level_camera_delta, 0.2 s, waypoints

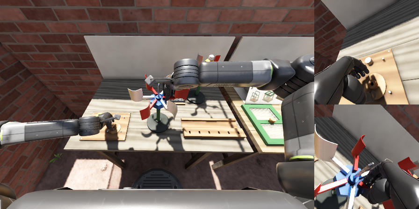R 46 368 361, -3 100 1, -15 -2 99, 6, tips 16 34 124, 20 55 126, 4 54 125, -12 51 122, -27 50 109. L -269 563 310, 9 100 3, 33 0 -94, 46, tips 15 -16 124, 21 -77 125, 4 -77 126, -12 -78 122, -28 -80 109. Base. Head 0 50. Camera 617, 0 77 64, 100 0 0

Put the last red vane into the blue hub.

R500500500500500500494t499508497i500494498m500498500r500498499l500500500 L500508500500500500491t500495500i500504500m500506499r500505500l500507500 B500500500
